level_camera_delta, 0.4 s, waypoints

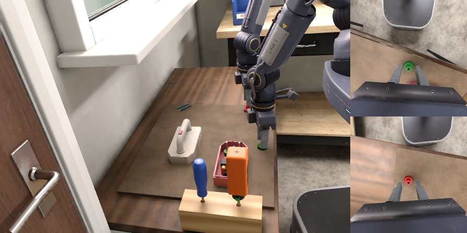R 200 563 1012, 0 100 0, 0 0 -100, 36. L 197 582 776, 0 100 0, 0 0 -100, 36. Camera 625, -7 51 86, 99 14 0

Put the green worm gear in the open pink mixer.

L500500500500500500464
